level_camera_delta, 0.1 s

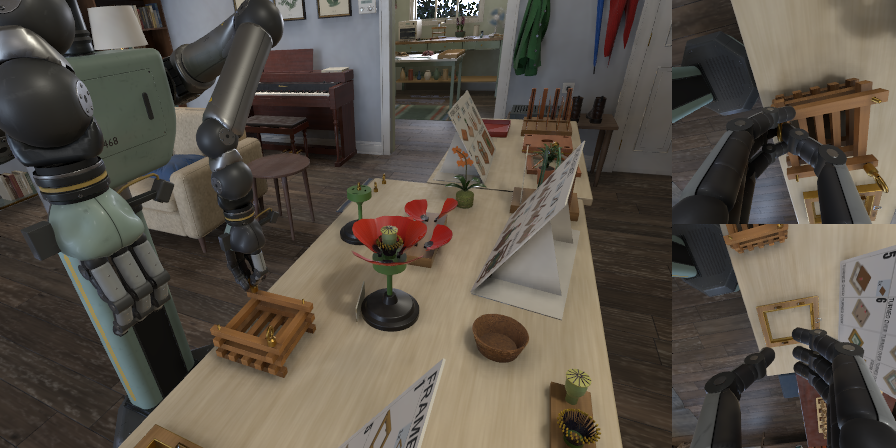R -269 285 358, 0 100 0, 86 0 -52, 20, tips 0 -20 145, 23 18 147, 0 18 146, -23 18 147. L -218 495 689, 0 100 0, 75 0 -66, 0, tips 0 3 144, 23 3 143, 0 -9 148, -23 3 144. Base. Camera 607, -3 48 88, 100 7 0

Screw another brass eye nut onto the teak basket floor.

R500500500500500500501t500501500i500500500m500500500r500500500 L498502500500557500500t500490495i500500500m500513495r500500500 B500500500
